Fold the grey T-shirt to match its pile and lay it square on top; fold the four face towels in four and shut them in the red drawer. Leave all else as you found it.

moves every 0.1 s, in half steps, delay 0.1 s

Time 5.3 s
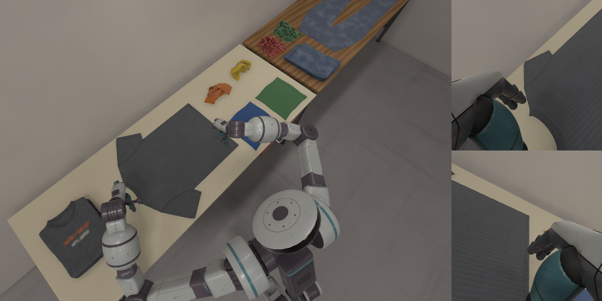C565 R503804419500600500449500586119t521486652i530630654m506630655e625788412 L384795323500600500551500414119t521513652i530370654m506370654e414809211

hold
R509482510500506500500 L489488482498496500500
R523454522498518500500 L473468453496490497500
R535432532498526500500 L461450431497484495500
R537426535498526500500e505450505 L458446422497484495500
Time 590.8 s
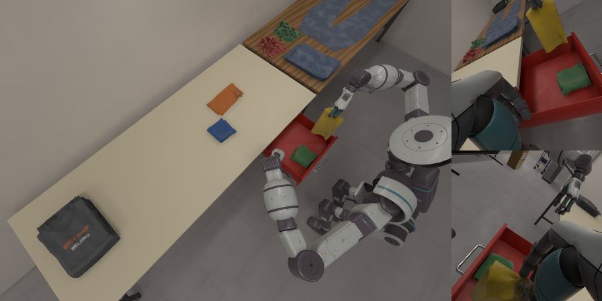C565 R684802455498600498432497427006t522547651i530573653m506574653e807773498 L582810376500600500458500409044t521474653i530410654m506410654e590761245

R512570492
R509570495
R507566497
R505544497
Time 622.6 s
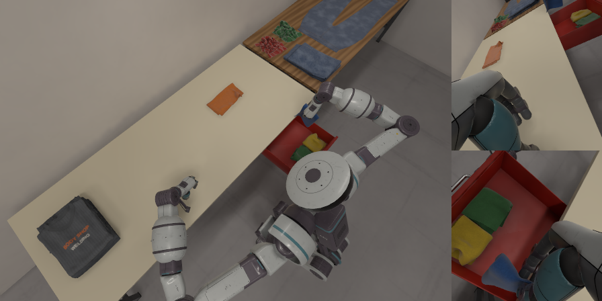C565 R652812468532580551440559446006t522543653i530570654m506570654e745760406 L461810335500600500457500410044t521474653i530410654m506410654e469761204

hold
hold
hold
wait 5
R502526502502502498500e500506498
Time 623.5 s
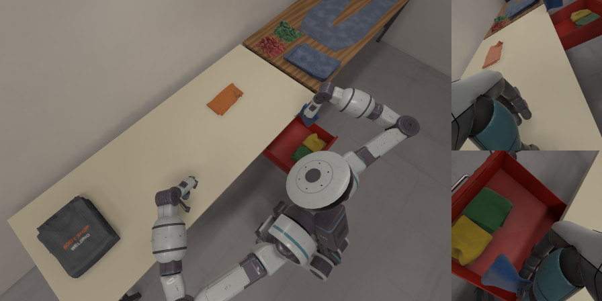C565 R652812468532580551440559446006t522543653i530570654m506570654e745760406 L461810335500600500457500410044t521474653i530410654m506410654e469761204

R505552507e503502496 Le498500500
R507566507505500497500e500502498
R507564509505500497500
R505568505505500495500
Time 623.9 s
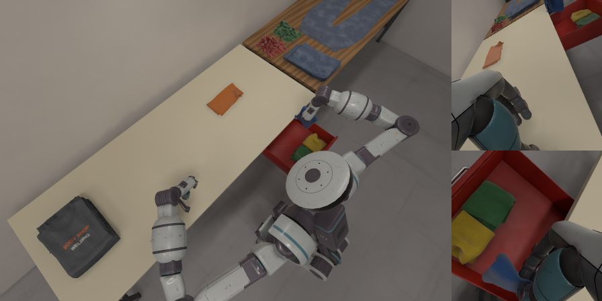C565 R653822470533578553440561448006t522543653i530570654m506570654e745760406 L461809335500600500457500410044t521474653i530410654m506410654e469761204

R503566507505502495500
R501564504
R501564506e495504507
R501564506e494504509
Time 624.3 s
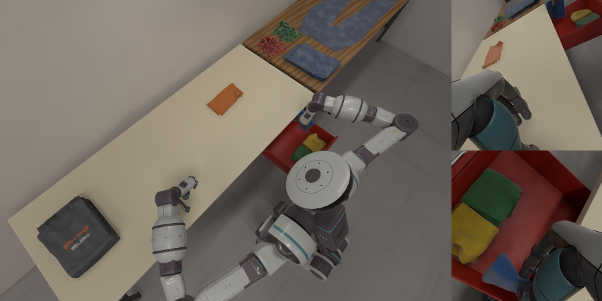C565 R653835471536576554442564450006t522543653i530570654m506570654e744759408 L461810335500600500457500410044t521474653i530410654m506410654e469761204

R499564508e491504515
R496562510e491502517
R497566506e489506516
R492554497502498500500
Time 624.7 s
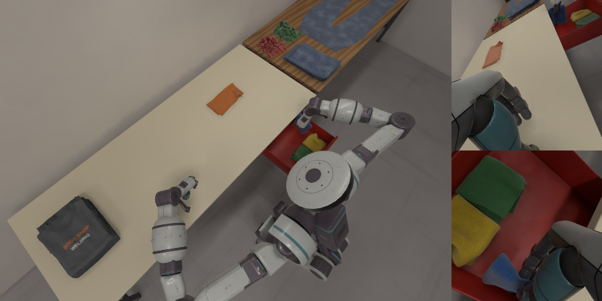C565 R653849473536576554441564450006t522543653i530570654m506570654e742760411 L461809335500600500457500410044t521474653i530410654m506410654e469761204

R486544486
R479534480
R478536476
R476534474
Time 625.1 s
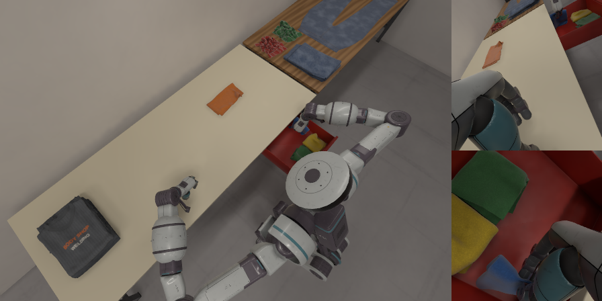C565 R650858470536576555442564450006t522543653i530570654m506570654e740760415 L461809335500600500457500410044t521474653i530410654m506410654e469761204

R474528473
R472524473
R470522471
R471520469
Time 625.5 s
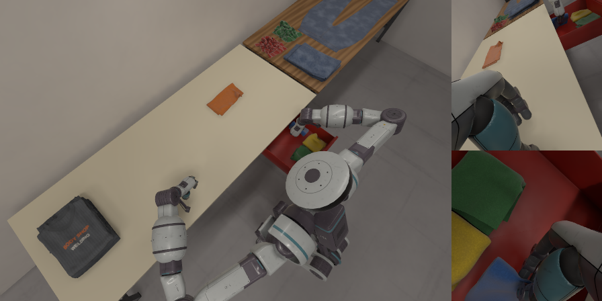C565 R645864464536576555442564450006t522543653i530570654m506570654e736762419 L461810335500600500457500410044t521474653i530410654m506410654e469761204

R467514468
R469510468498500502500
R467508466
R467508466498500502500
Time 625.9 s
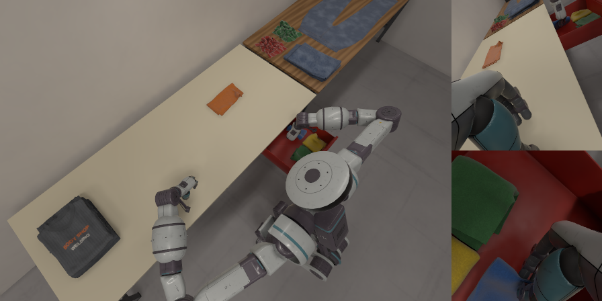C565 R638867458535576554441563449006t522543653i530570654m506570654e733763423 L461810335500600500457500410044t521474653i530410654m506410654e469761204

R467506466
R469506466498500502500
R469504464
R469504464498500502500
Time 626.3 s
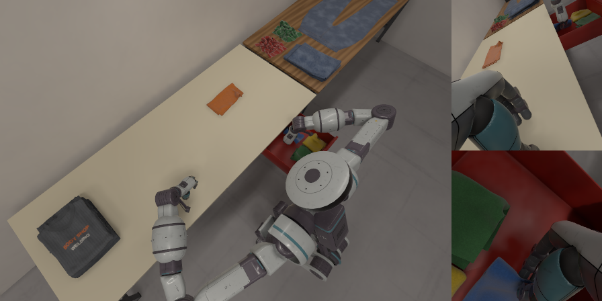C565 R632868451535577553441562449006t522543653i530570654m506570654e729765428 L461810335500600500457500410044t521474653i530410654m506410654e469761204

R469502466
R481500479
hold
R500500500500500502500
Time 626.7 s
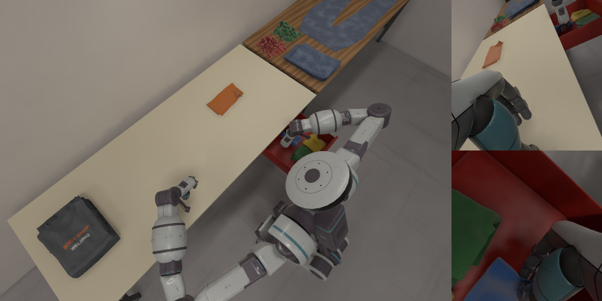C565 R627868445534578553441561448006t522543653i530570654m506570654e725767431 L461810335500600500457500410044t521474653i530410654m506410654e469761204

hold
hold
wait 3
R502498500
hold
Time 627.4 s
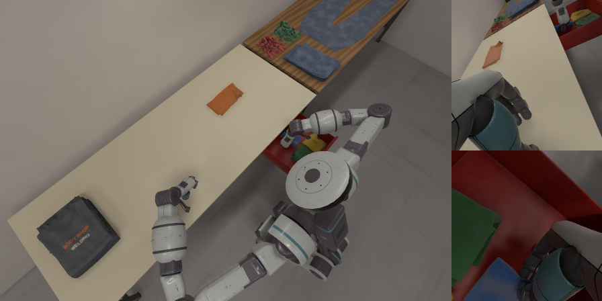C565 R627868445534578552440561448006t522543653i530570655m506570654e725767431 L461810335500600500457500410044t521474653i530410654m506410654e469762204

hold
hold
R491506490498498502500
R485510483495498503500
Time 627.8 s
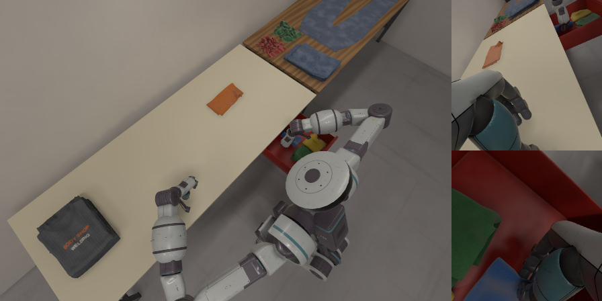C565 R627868445533578552440561448006t522543653i530570655m506570654e726767431 L461810335500600500457500410044t521474653i530410654m506410654e469762204

R479514478493498505500
R481514481493500507500i500493497
R483516481493500507500
R483516481493498507500
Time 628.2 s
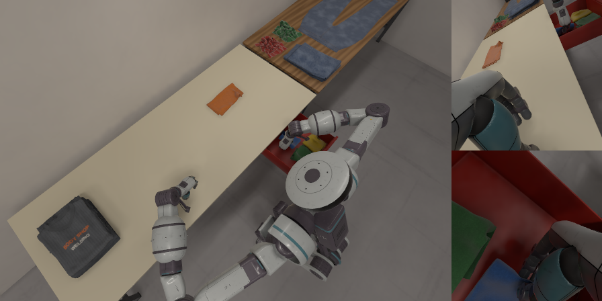C565 R623871441530582549438556445006t522543653i530570654m506570654e724768433 L461810335500600500457500410044t521474653i530410654m506410654e469762204

R481516479492498509500
R481516481492498509500t501512497
R483518481490498509500
R485518483490498511500
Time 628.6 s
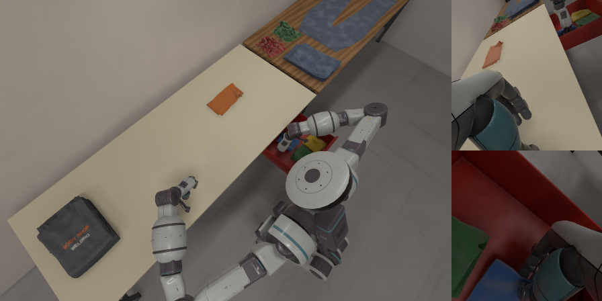C565 R619875437525586545436550441006t522544653i530571654m506570654e722769434 L461810335500600500457500410044t521474653i530410654m506410654e469761204

R485518483488498510500
R485520483488498510500
R485520483488498512500
R486518486488498512500
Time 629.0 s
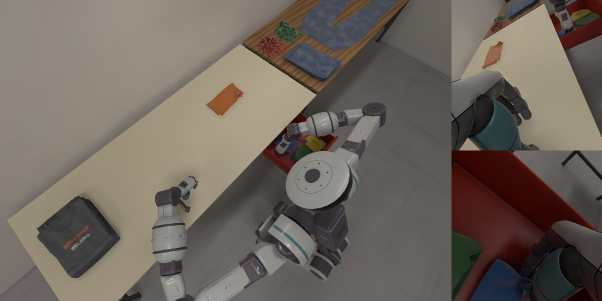C565 R616879433519591538434540437006t522545653i530571655m506570654e721770435 L461810335500600500457500410044t521474653i530410654m506410654e469761204

R491512490492498509500
hold
hold
hold
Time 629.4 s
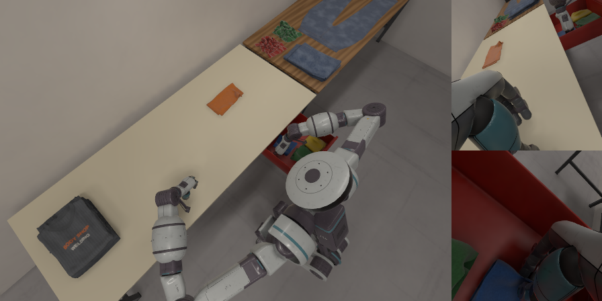C565 R614881431514593535433534434006t521545653i530571654m506571655e721770434 L461810335500600500457500410044t521474653i530410654m506410654e469761204

hold
R502502502t501509497i500493498m500496498
R504502503t501505499i500496499m500499499
R505500505t500497500i500503500m500504500
R507498505t500498501i500502500m500502500
R505498505t500495500i500505499m500505499
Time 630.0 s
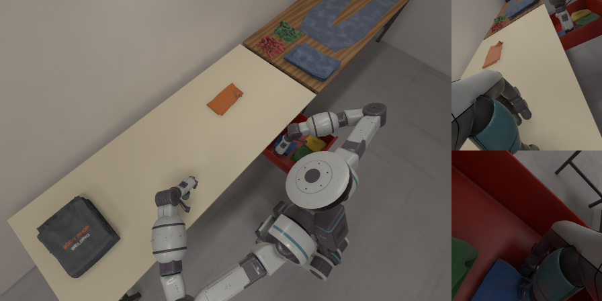C565 R614880431513593534433534434010t521543653i530573655m506574655e722770434 L461810335500600500457500410044t521474653i530410654m506410654e469762204

R504494503t501491500i499508499m500508499
R502484502t501487500i499512500m500511500
R502474500t501485499m500509500
R500468500t500493500
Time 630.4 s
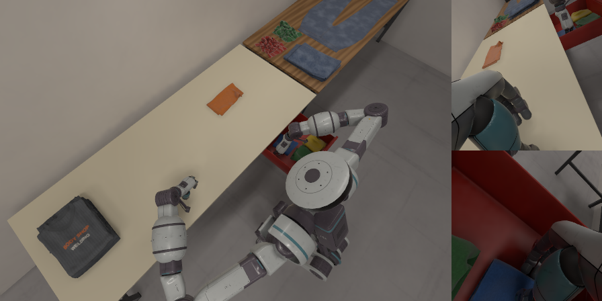C565 R615878432513593534433534434031t522532653i529584654m506584654e723769433 L461810335500600500457500410044t521474653i530410654m506410654e469762204

R500468500t500499500
R500468500t500503500i501500500
R502464502498500500500
R512448510496500501500
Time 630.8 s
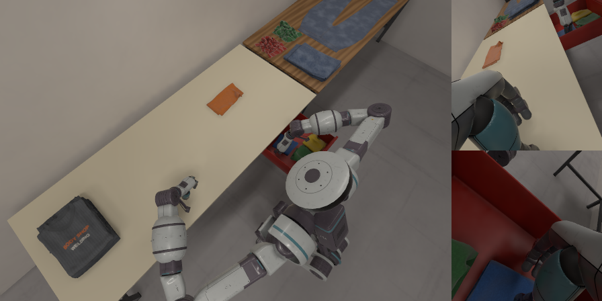C565 R615871432513593534433534434037t522529653i530586655m506587654e725767431 L461810335500600500457500410044t521474653i530410654m506410654e469762204

R525432518493498503500
R532422526491498505500
R532422528489500504500e540480454
R529422531489500504500e536488457
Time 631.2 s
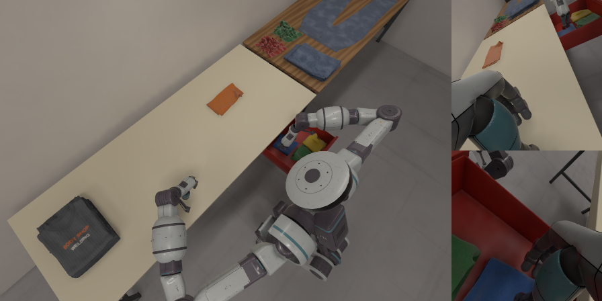C565 R620857435511595530433529432036t522530653i530586655m506587654e732762424 L461809335500600500457500410044t521474653i530410654m506410654e469762204

R527422531489500502500t499499500i500501500m500501500
R523420532488498500500
R521420534486500500500t500498500i500503500m500502500
R516422539486500500500
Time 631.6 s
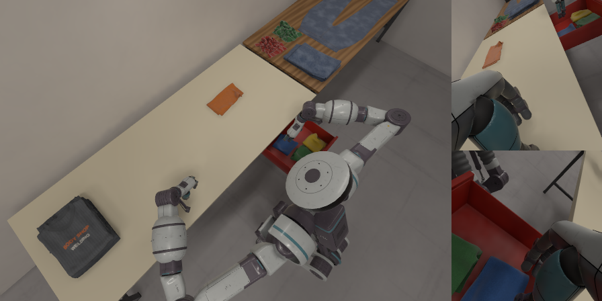C565 R625841441509597522433522429038t521529653i530587655m506588654e738759417 L461810335500600500457500410044t521474653i530410654m506410654e469761204

R513422543486500498500t500497500m500502500
R511422544486500498500i500501500e487510516
R507428542486500498500e487516520
R504454527e487508516
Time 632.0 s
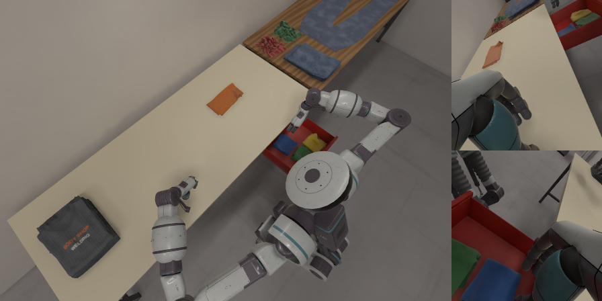C565 R628825449509599513433515428043t521526653i530589655m506590654e738759417 L461810335500600500457500410044t521474653i530410654m506410654e469762204

Re492500509
hold
R500500502500500500500
R500500502
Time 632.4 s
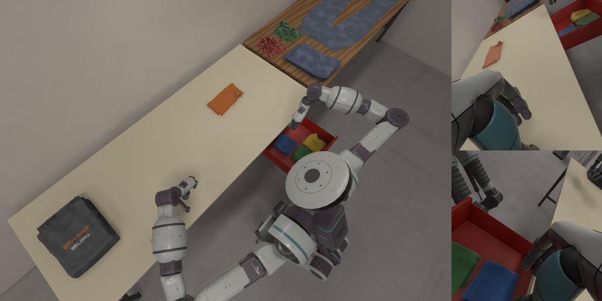C565 R628822452509599511433514427043t521526653i530590655m506590654e736760419 L461810335500600500457500410044t521474653i530410654m506410654e469762204

hold
R493500503
R464494522498500502500
R432486543
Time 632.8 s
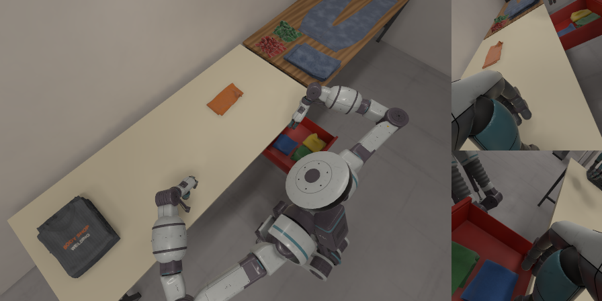C565 R627821452509599510433514427043t521526653i530590655m506590654e736761419 L462809335500600500457500410044t521474653i530410654m506410654e469762204

R411484558495500503500
R409486560495500503500
R411486558497500504500
R413486557497500504500
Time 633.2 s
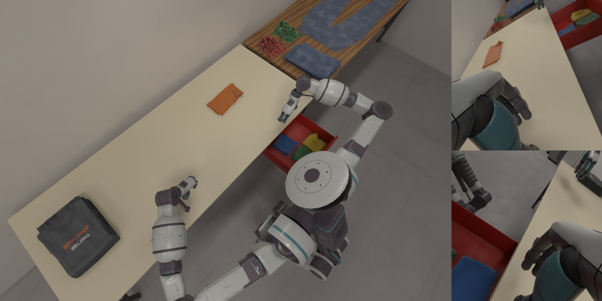C565 R609818464507600507433510427043t521526653i530590655m506590654e723765433 L461810335500600500457500410044t521474653i530410654m506410654e469762204

R413486558497500504500e414520563
R413490562497500504500e415512557
R412492564497500504500e414512551
R414494565497500504500i500501500m500501500e407514549
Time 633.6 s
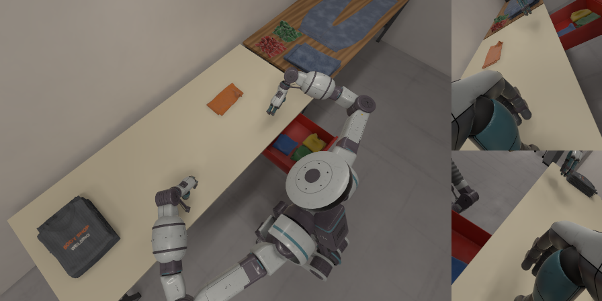C565 R592816476505600504432506427043t521526653i530590655m506590654e705769446 L461810335500600500457500410044t521474653i530410654m506410654e469761204

R414498565499500504500e408518543
R416500565499500504500t500499500e404512541
R416502565499500504500e405512535
R416498567499500504500i500501500m500501500e399506532
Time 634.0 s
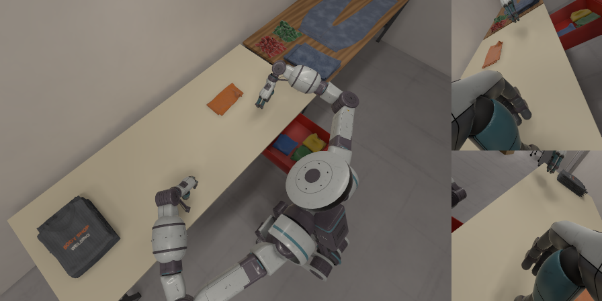C565 R574816489502600501432502426044t521526653i530591655m506591654e685772456 L461810335500600500457500410044t521474653i530410654m506410654e469761204

R418500567e396506527
R417500569502500502500t500499500m500501500e393502523
R417502569500500502500e388498518
R419502572499500504500t500498500i499501500m500501500
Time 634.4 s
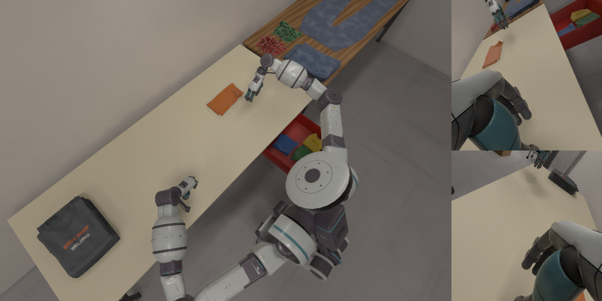C565 R557815503500600499432500426046t521525653i530591655m506592654e664774462 L461810335500600500457500410044t521474653i530410654m506410654e469761204

R419504572
R421504572502500502500i500502500m500501500
R433504562i500501500
R444504554502502502500
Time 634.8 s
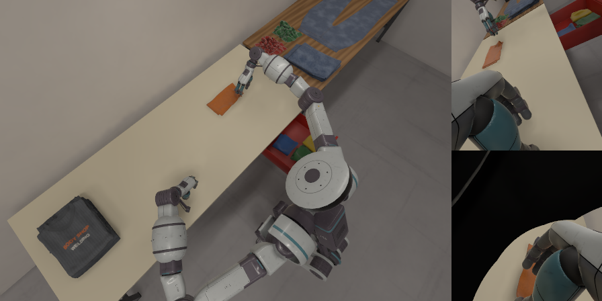C565 R540816517498600497433496426049t521523653i530593655m506593654e636773464 L461809335500600500457500410044t521474653i530410654m506410654e469762204

R452502547
R468502531502500500500
R486500514
hold
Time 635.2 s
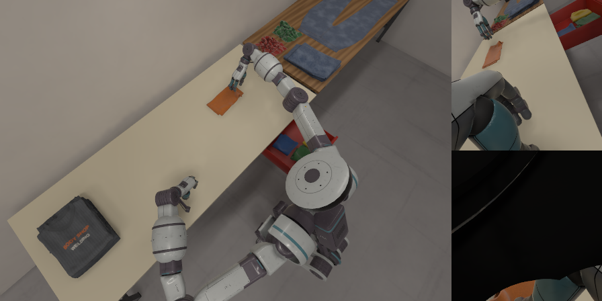C565 R532817524497600496432495426049t521523653i530593655m506593654e612770460 L461810335500600500457500410044t521474653i530410654m506410654e469762204

hold
hold
hold
R477512492t500499501i500501500m500501500
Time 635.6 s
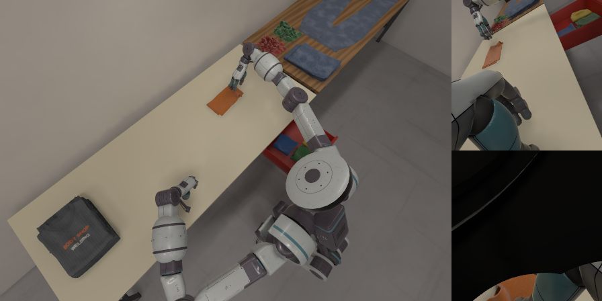C565 R532816525498600497432496426049t521523653i530593655m506593654e611769460 L462809335500600500457500410044t521474653i530410654m506410654e469762204

R456524485
R444534481500498500500
R448536483
R453538480
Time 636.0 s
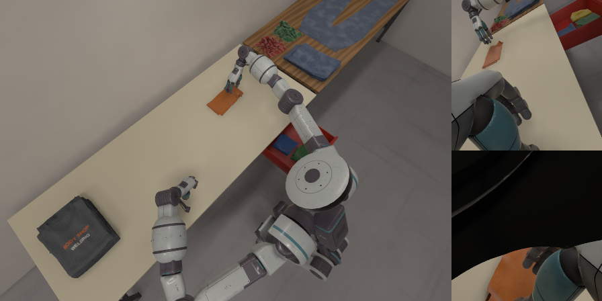C565 R524821522498600497433496426051t521522654i530594655m506594654e605771458 L461810335500600500457500410044t521474653i530410654m506410654e469762204

R457542479502498500500
R461546479e475514490
R464546482
R480528488
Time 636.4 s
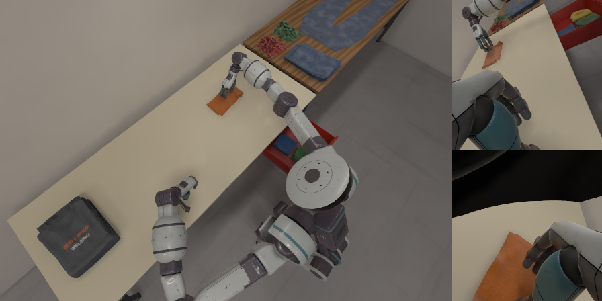C565 R515830518498600498434497425051t521522654i530594655m506594654e597774455 L462809335500600500457500410044t521474653i530410654m506410654e469762204

R491512494
hold
hold
R502514500
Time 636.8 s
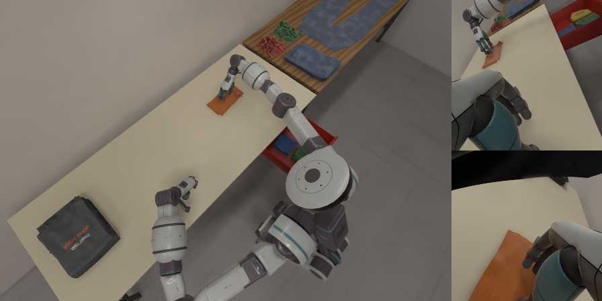C565 R513833517498600498434497425051t521522654i530594655m506594654e596775454 L462810335500600500457500410044t521474653i530410654m506410654e469761204

R500528500
R500530500
R498520502
R500514502
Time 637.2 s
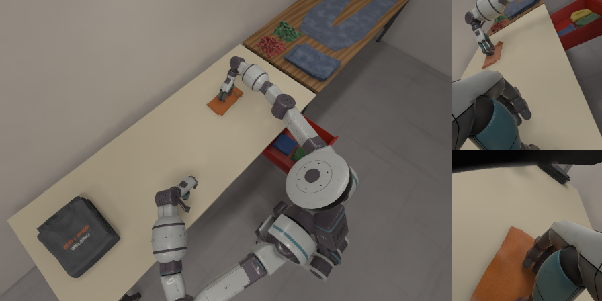C565 R513837517498600498434497425051t521522654i530594655m506594654e595777454 L461810335500600500457500410044t521474653i530410654m506410654e469761204

R500512500
R500510500
R500508500
Rt501499499
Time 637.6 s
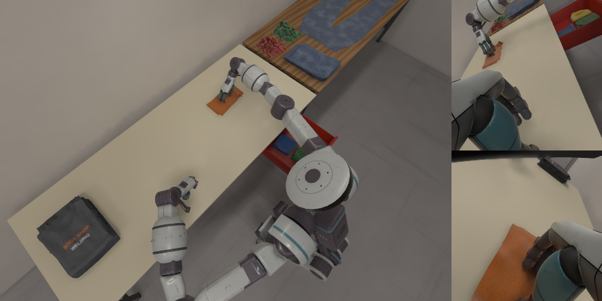C565 R513839517497600498434497425051t521523654i530594655m506594654e594778453 L462809335500600500457500410044t521474653i530410654m506410654e469761204

hold
R500506500498500500500t501501500i500498500m500499500
Rt501503500
Rt501508500i500495500m500498500
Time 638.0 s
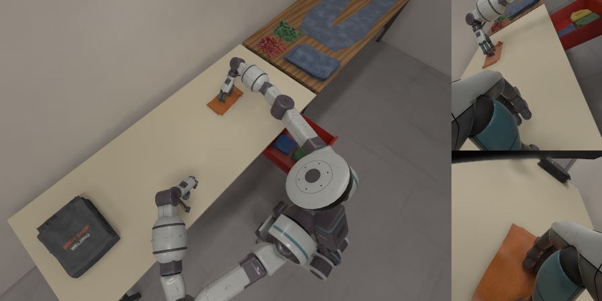C565 R513839517498600498434497425050t521523653i530593655m506594654e594778453 L462810335500600500457500410044t521474653i530410654m506410654e469761204

Rt501512499i500493499m500497500
Rt501512499i500493499m500496500
Rt501510499i500493499m500495500
Ri500495499m500496499
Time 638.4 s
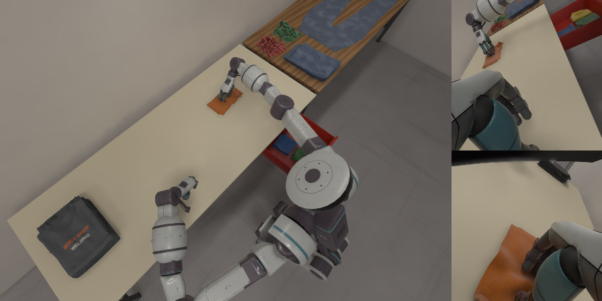C565 R513839517498600498434497425034t522533652i530586654m506590654e593778453 L462809335500600500457500410044t521474653i530410654m506410654e469761204

Rt500504499i500496499m500496499
Rt500503500i500497500m500497500
Rt500502500
Rt500503500i500497500m500497500
Rt500505499i500496499m500496499
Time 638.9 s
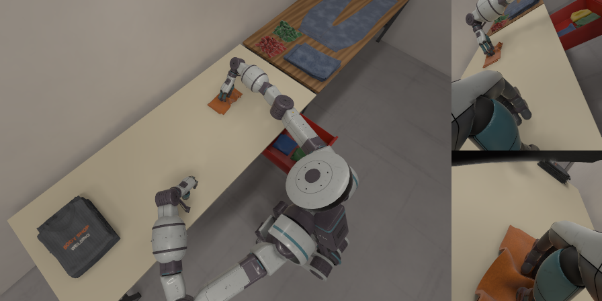C565 R513839517498600498434497425025t522538652i530582654m506585654e593778453 L461809335500600500457500410044t521474653i530410654m506410654e469761204

Ri500496499
Rt500505499i500496500m500497500
Ri500497500
Rt500504499m500498500
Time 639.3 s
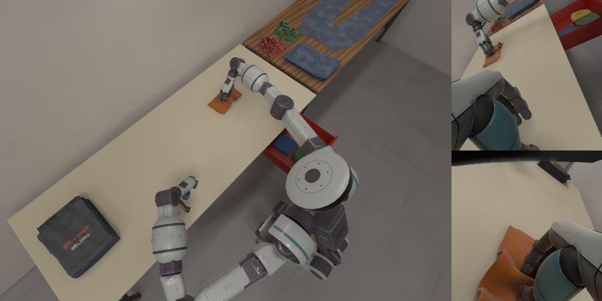C565 R513839517498600498434497425018t522542651i530578653m506582653e593778453 L461810335500600500457500410044t521474653i530410654m506410654e469761204

Rt500504499i500496499m500497500
hold
Rt500503500
Rt500503500m500498500
Rt500503500i500498500
Rt500504500i500497500m500497500
Rt500504499
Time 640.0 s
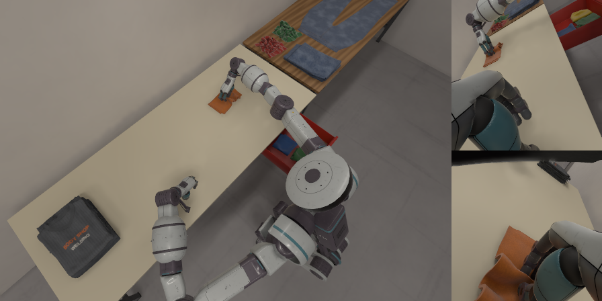C565 R513839517498600497434497425010t522546651i530574653m506578654e593778453 L461809335500600500457500410044t521474653i530410654m506410654e469761204

Rt500504499i500496499m500497499
Rt500505499i500496499m500497499
Ri500496499
hold
Ri500495499m500498500
Rt500505499
R500502500m500498500
R500494500i500495499m500497500
R500486500t500506498
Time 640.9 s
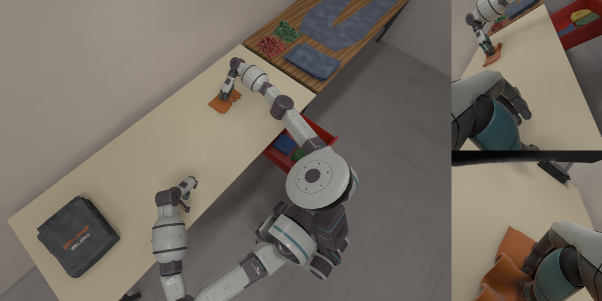C565 R513839517498600497434497425006t522547652i530573654m506574653e593778453 L461810335500600500457500410044t521474653i530410654m506410654e469761204

R500478500i500494498
R500474500t500507498i500494498m500498499
R500474500
R500474498
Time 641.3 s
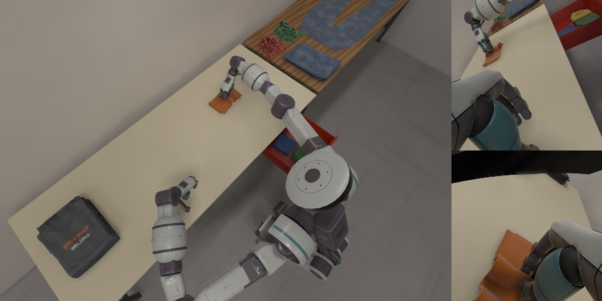C565 R513835517498600498434497425004t522548652i530572654m506573654e594776453 L461810335500600500457500410044t521474653i530410654m506410654e469761204

R503462494502500498500
R508446489505500497500
R515436484505500495500m500498500e563474525
R517436481505500495500
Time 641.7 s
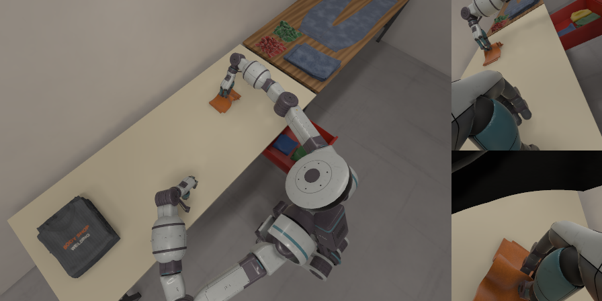C565 R514828516499600499434499425004t522548652i530572654m506572653e601774456 L461810335500600500457500410044t521474653i530410654m506410654e469761204

R518440479507500495500
R518442477507500493500i500493498
R521444473510500489500
R523448469512502488500
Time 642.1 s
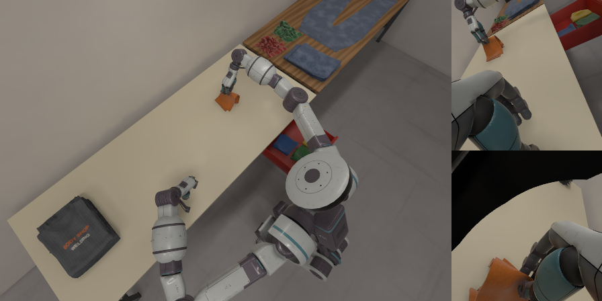C565 R518815512504600505434506426003t522548652i530572654m506571654e613769460 L461810335500600500457500410044t521474653i530410654m506410654e469762204

R526450466514502486500m500498499
R530454465513502486500t500508498e547466508
R535460463514500486500
R537466460515500484500
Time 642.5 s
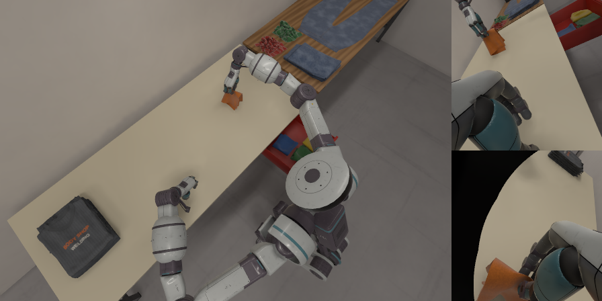C565 R523805506513598515434520428003t522547652i530571654m506571653e623763462 L461810335500600500457500410044t521474653i530410654m506410654e469762204

R542478456515502482500
R544488457515502482500
R546494457517500485500i499493498
R548496457515500484500e544482501
